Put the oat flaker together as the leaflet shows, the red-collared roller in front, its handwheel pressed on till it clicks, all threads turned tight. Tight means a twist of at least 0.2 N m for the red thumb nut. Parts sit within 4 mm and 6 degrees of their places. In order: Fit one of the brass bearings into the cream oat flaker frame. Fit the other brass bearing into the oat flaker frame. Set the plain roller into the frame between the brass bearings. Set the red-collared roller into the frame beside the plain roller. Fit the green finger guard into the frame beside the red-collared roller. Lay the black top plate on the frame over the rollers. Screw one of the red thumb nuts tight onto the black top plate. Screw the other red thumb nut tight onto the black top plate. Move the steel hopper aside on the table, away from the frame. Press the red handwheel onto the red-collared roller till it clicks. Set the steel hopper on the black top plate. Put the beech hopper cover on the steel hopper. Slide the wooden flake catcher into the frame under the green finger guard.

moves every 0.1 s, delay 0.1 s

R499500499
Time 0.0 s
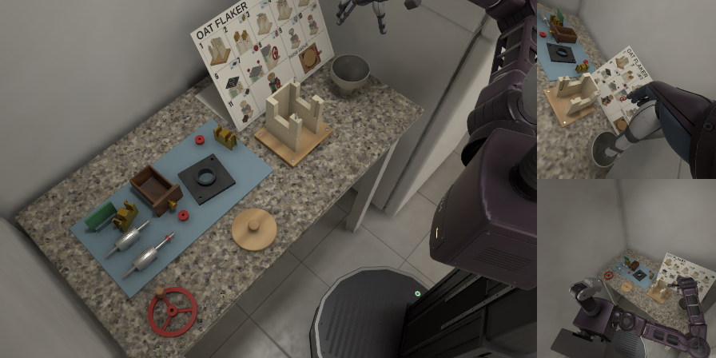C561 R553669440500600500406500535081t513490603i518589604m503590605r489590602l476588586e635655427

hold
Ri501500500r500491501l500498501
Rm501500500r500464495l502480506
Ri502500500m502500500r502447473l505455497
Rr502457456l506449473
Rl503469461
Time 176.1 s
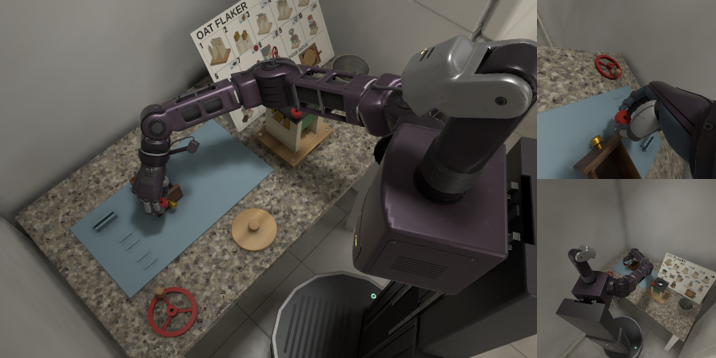C561 R438723356500600500471500404019t513522604i520553605m505554605r492536547l482535542e505670398

hold
hold
B497499497
B487497490
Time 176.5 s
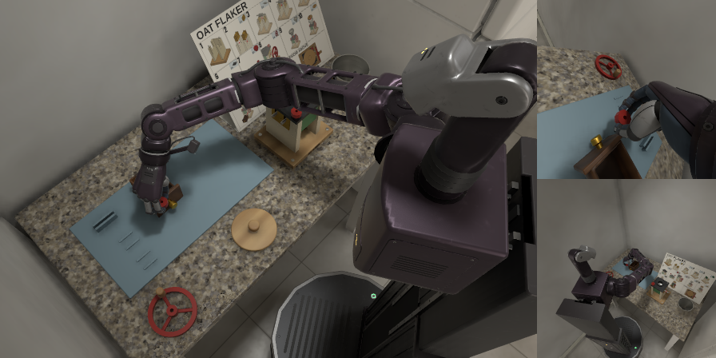C561 R438723357500600500471500404019t513522604i520553605m505554605r492536547l482535542e505670398

B472493479
Rt500511497 B458490469
B448488460
B441487455
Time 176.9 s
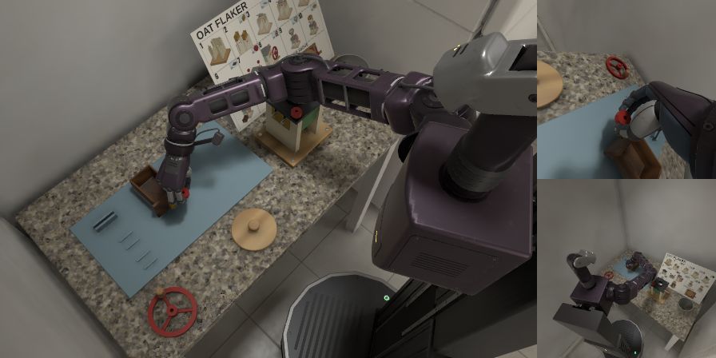C561 R458723366500600500463500407019t512522604i520553605m505554605r492536547l482535542e529670402

B437487453
B440487455
B446488459
B456490466
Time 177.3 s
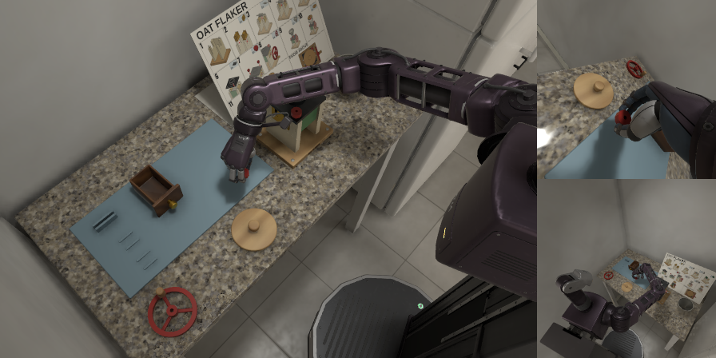C561 R492723378500600500451500413019t512522604i520553605m505554605r492536547l482535542e566670404

B469493476
B483496487
hold
hold
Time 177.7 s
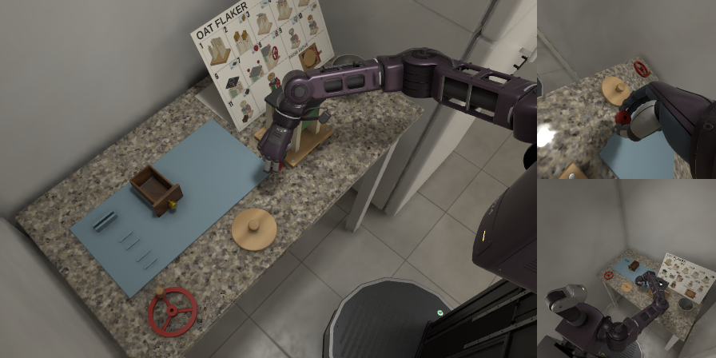C561 R505723380500600500447500415019t512522604i520553605m505554605r492536547l482535542e579670403

hold
hold
hold
hold
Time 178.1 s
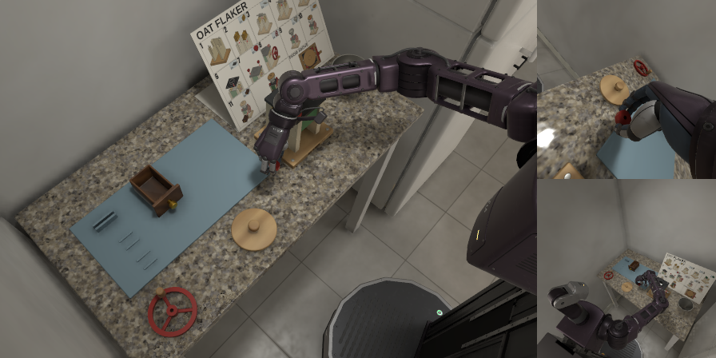C561 R504723381500600500447500415019t512522604i520553605m505554605r492536547l482535542e579670403

hold
hold
R500477504500504500500
R501454510500509500500
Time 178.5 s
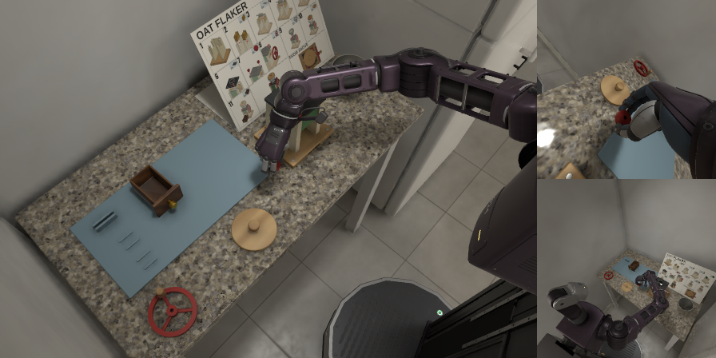C561 R504720381500600500446500416019t512522604i520553605m505554605r492536547l482535542e580669404

R503446522500511500500
R504455532500511500500
R504464543500511500500
R505473549500511499500
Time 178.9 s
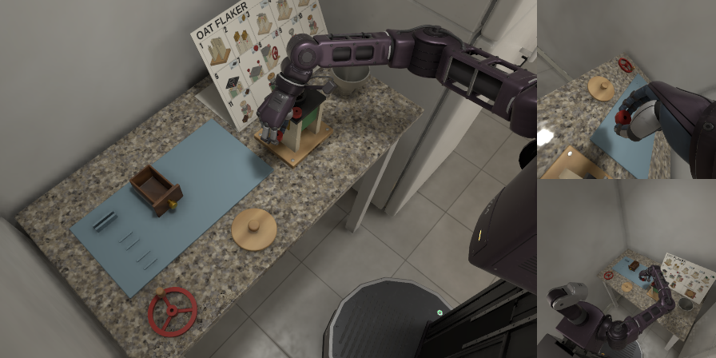C561 R505701394500600500433500426019t512522604i520553605m505554605r492536547l482535542e585660411

R507482554500511499500e510484509
R509490555500511500500
R512497555501511500500
R514503554501511500500
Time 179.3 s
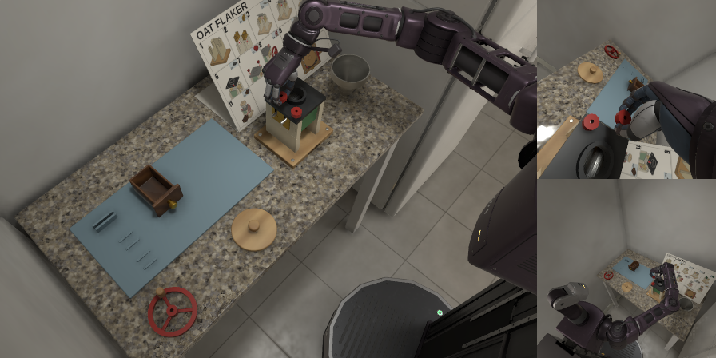C561 R509696417500600500422500437019t512522604i520553605m505554605r492536547l482535542e588655414

R518509553501511500500
R520514548500510500500
R516512532500507499500
R510507515501504499500
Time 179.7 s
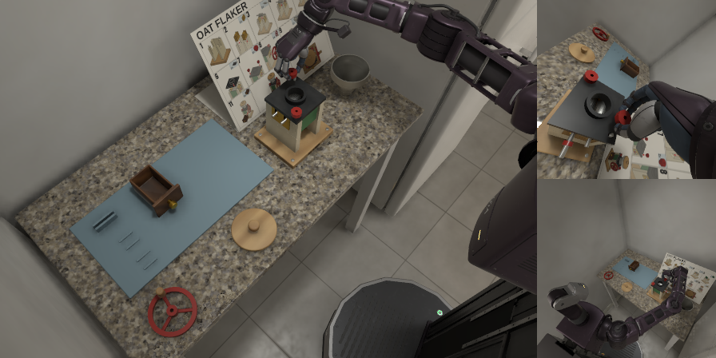C561 R517701437501600499414500448019t512522604i520553605m505554605r492536547l482535542e590656414

R503502502
hold
hold
hold
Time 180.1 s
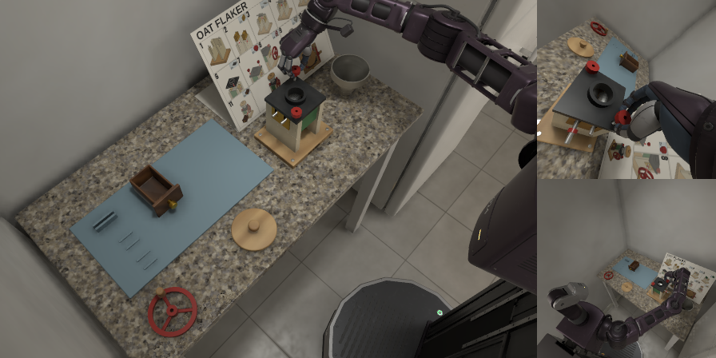C561 R517702438501600500414501449019t512522604i520553605m505554605r492536547l482535542e590656415

R501503499501501502500
R502506499502501503500
R502508499
R501507498
R500504498
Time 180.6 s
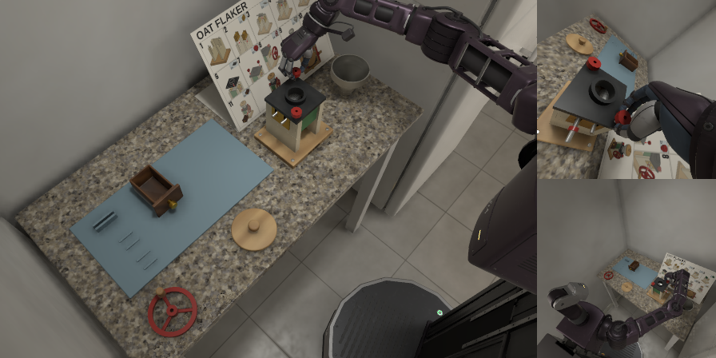C561 R518705438498600502413499450019t512522604i520553605m505554605r492536547l482535542e592658415

hold
hold
hold
hold
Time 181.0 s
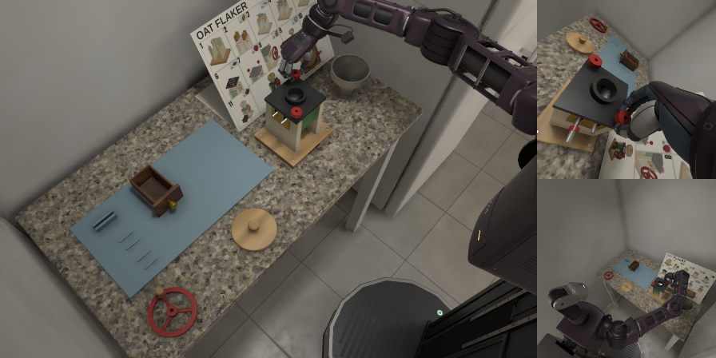C561 R518706438498600502413499450019t512522604i520553605m505554605r492536547l482535542e592658415

R500500499501521499500e521498508
R500500499501542499500
R501500499500550501500
R501500498500549502500
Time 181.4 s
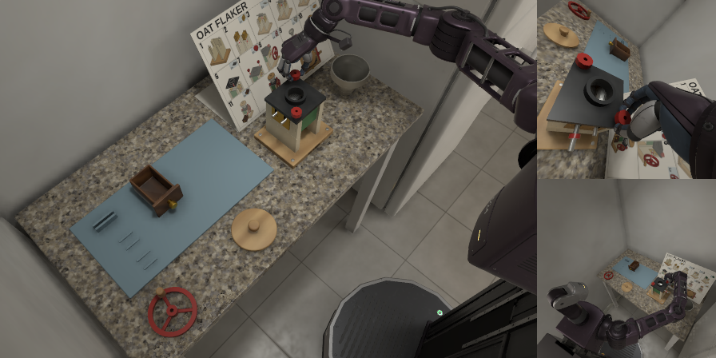C561 R517706438501600503401501484019t512522604i520553605m505555605r492536547l482535542e603657418

R500499498500540502500t501506499i499497499m500496499e512502503
R500499499500523501500t501500500i500499500m500499500
R500499499t501498500i500502500m500501500
Rt501496500i500504500m500504500
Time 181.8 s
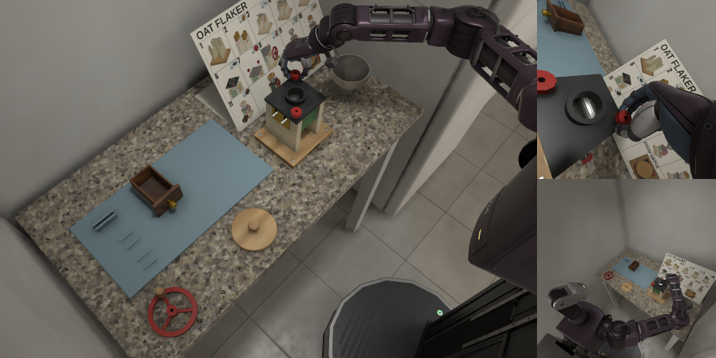C561 R517706438500600502404500529021t511521604i520554605m505556606r492536547l482535542e605658419

Rt501491500i500511500m500510500r500500501l500500501
Rt501483500i500520500m500519499l500498504
Rt500487500i500516500m500515499r500498505l500499503
Rt500492500m500509500r500499503l501499505
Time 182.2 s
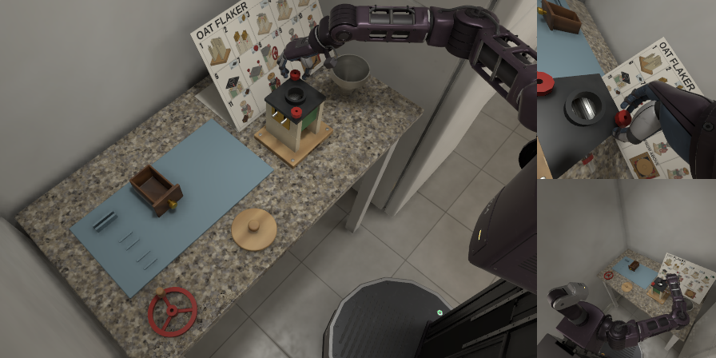C561 R517706438500600502404500530048t512509604i520569605m505570605r492536548l482534545e605658419

hold
Rr500500502l501499503
hold
Rl500500501
Rr500500502l500500501
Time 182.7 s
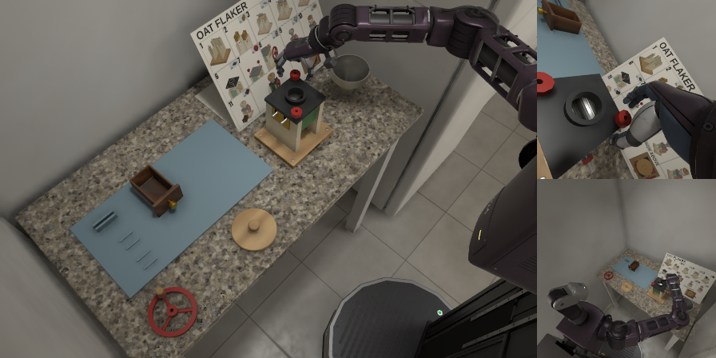C561 R517706438500600502404500529058t512504604i520574605m505575605r492534554l482533550e605658419

hold
Rr500500502
R496499500
R486499504499500500500
R481499503498499500500
R484499497
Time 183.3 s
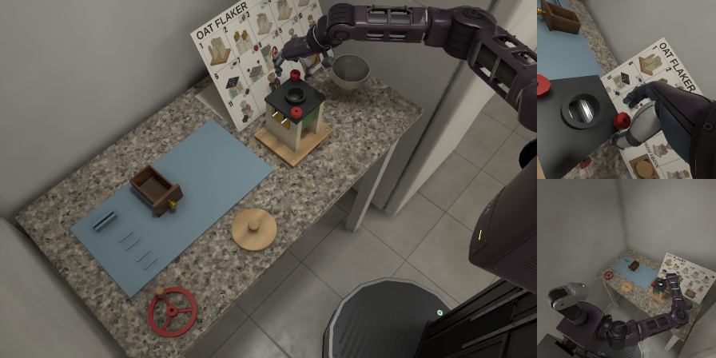C561 R514706439500600501404500529058t512504604i520574605m505575605r492534555l482533550e600658418

R488499493
R487499493
R485499497t502507501
R485499503t500508501
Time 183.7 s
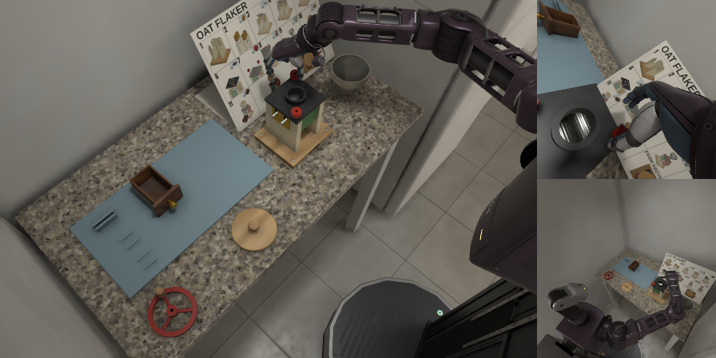C561 R509706437501600500404501529063t514499604i520574605m505575605r492534555l482533550e595658416

R489500508t498509501
R494499512t496509500
R500499513t495506500
R506499512t495502500
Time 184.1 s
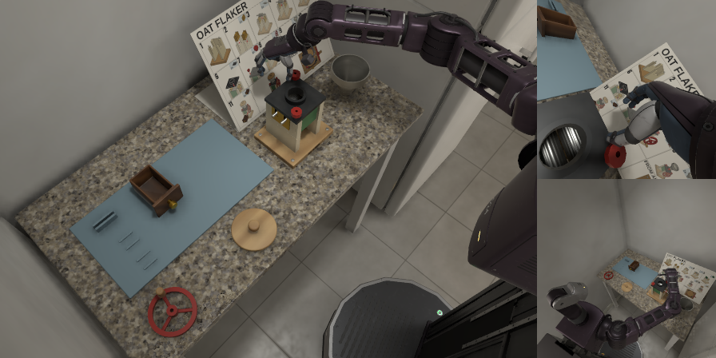C561 R505706441501600500404501529054t515508605i520574605m505575605r492534555l482533550e590658414

R510499508t498498500
R513499504t498495500
R513499499t499494499
R513500494t500492499
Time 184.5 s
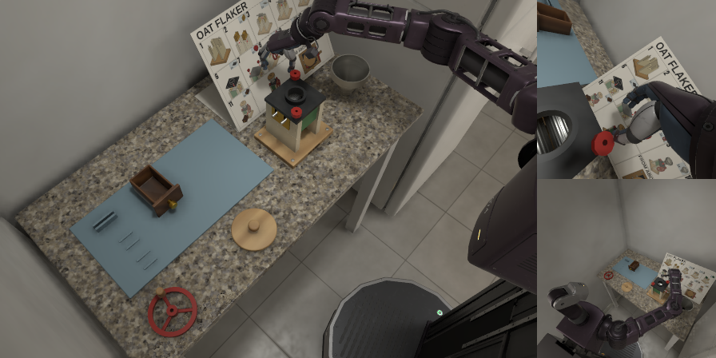C561 R508706444500600500404500529051t511511605i520574605m505575605r492534555l482533550e594658416

R511500489t502490499
R508499486t504491500
R502499484t505493500
R495499484t506496500
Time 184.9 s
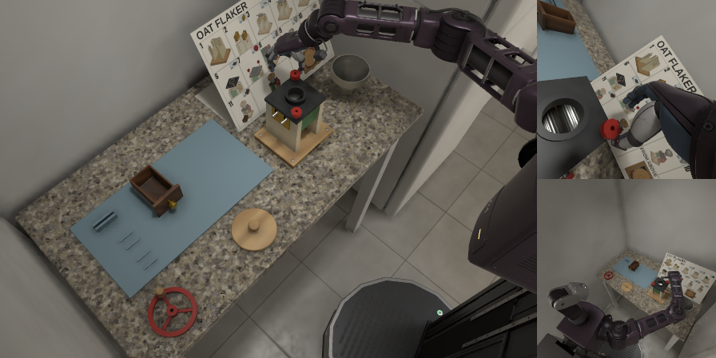C561 R512706441500600500404500529061t509501604i520574605m505575605r492534555l482533550e599659417

R490499488t505500500
R487499493t505502501
R487499498t504504501
R487499502t501506501
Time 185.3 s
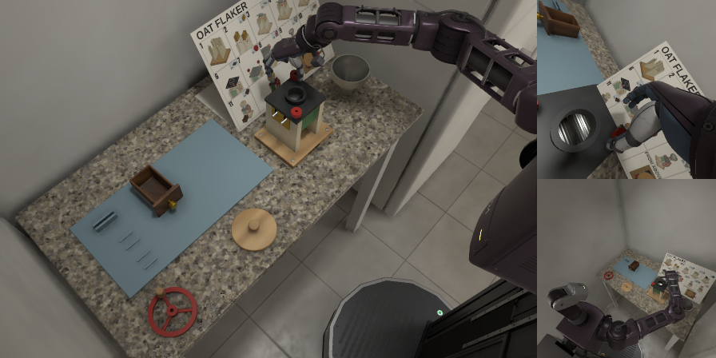C561 R509706437500600500404500528066t516497604i520574605m505575605r492534555l482533550e595659416

R490500508t498507500
R494500511t497507500
R500500512t494505500
R506499512t492504500
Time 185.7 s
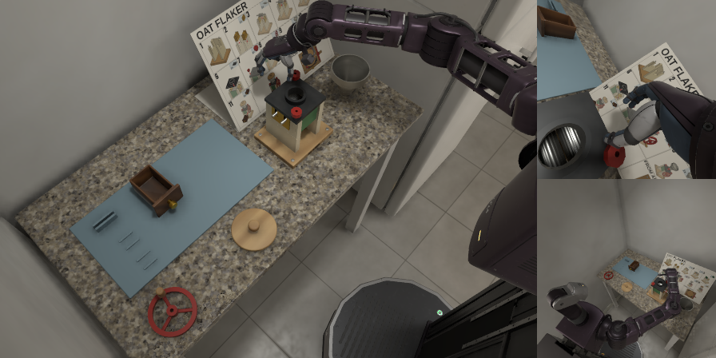C561 R505706440500600500404500529058t520504604i520574605m505575605r492534555l482533550e590659414

R510500510t491501500
R514500506t493497500
R516500500t494495500
R515500494t497492500
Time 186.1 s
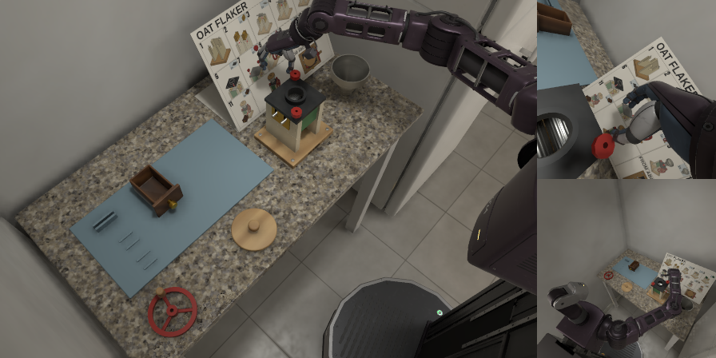C561 R508706444500600500404500529051t511511605i520574605m505575605r492534555l482533550e594659416

R512500490t500491499e515498506
R507499486t502491499
R501499485t504493500
R496499486t506497500
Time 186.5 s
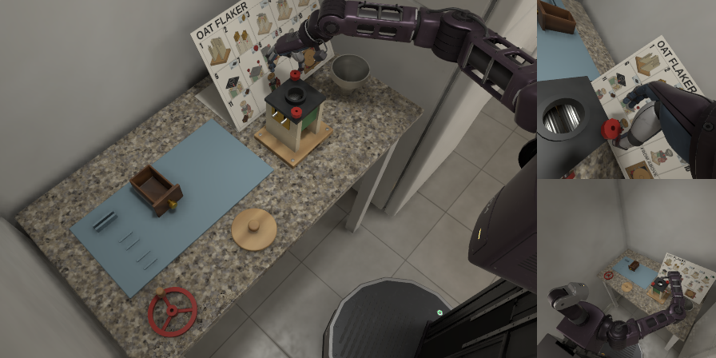C561 R512706441500600500404500529060t507502604i520574605m505575605r492534555l482533550e599658417

R491499489t507500501
R488499493t506503501
R486499498t505505501
R486499503t502507501
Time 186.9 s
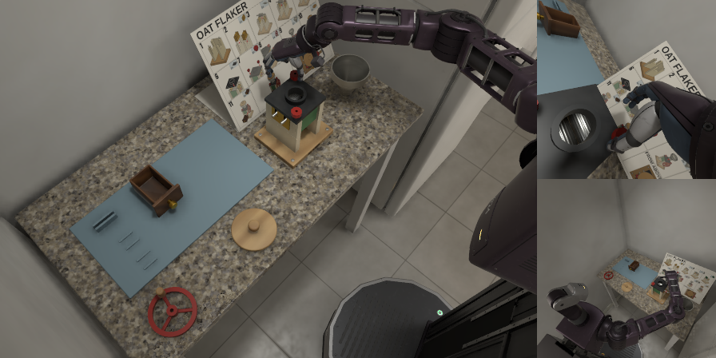C561 R509706437500600500404500529066t514496604i520574605m505575605r492534555l482533550e595659416

R489499508t500509500
R494499511t497510500
R500499513t495508500
R505500513t494505500
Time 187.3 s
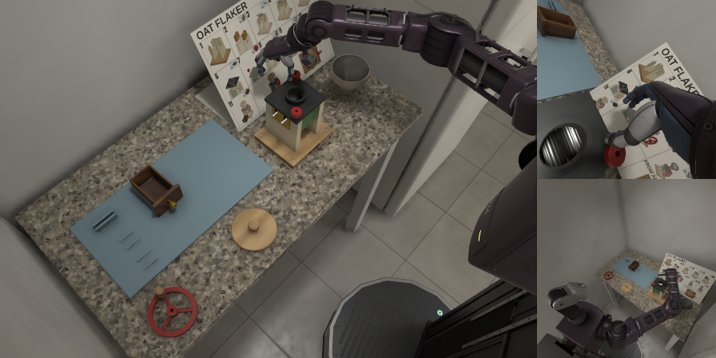C561 R505706440500600500404500529057t519505604i520574605m505575605r492534555l482533550e591658414

R510500510t493502500
R514500506t493499500
R516500501t493495500
R515500496t495492500
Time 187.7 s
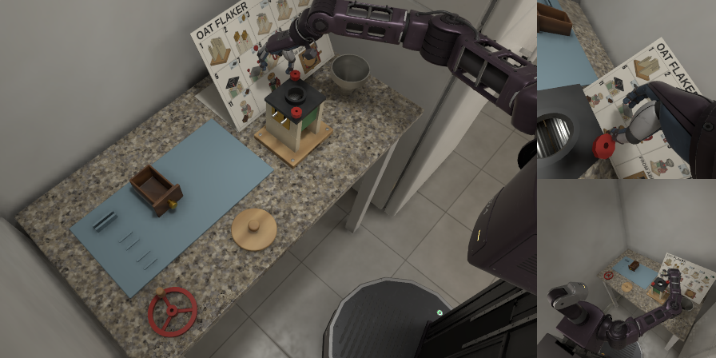C561 R508706444500600500404500529049t512514604i520574605m505575605r492534555l482533550e594658416

R512500491500500500500t499489500
R508500487t502489500
R502500484t504490500
R496499485t507493500
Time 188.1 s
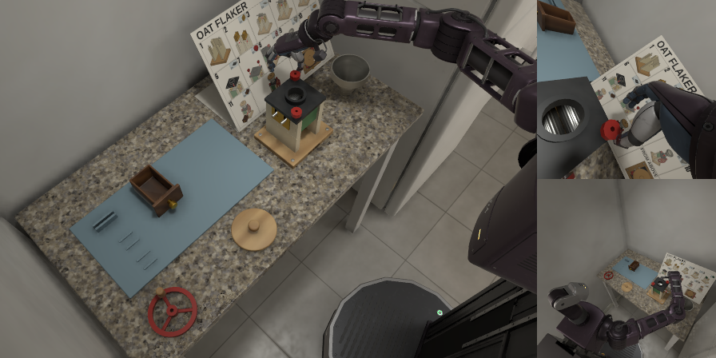C561 R512706441500600500404500529058t505504604i520574605m505575605r492534555l482533550e599659417

R491499488t509497501
R488499492t509501501
R487499498t505504501
R487499503t502507501
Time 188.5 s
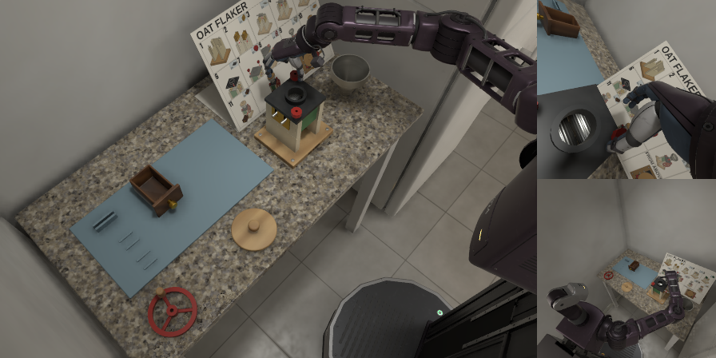C561 R509706437500600500404500529065t515497604i520574605m505575605r492534555l482533550e595659416

R491500508t500507500
R495500511t497507500
R500499512t495505500
R505499512t493504500
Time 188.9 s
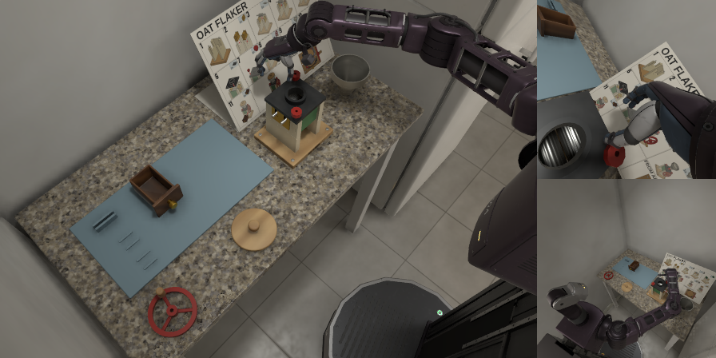C561 R505706440500600500404500529058t519504604i520574605m505575605r492534555l482533550e590659414

R510500510t492501500
R514500506t492498500
R516500500t493495499e516498507
R515500494t496492499e518498507
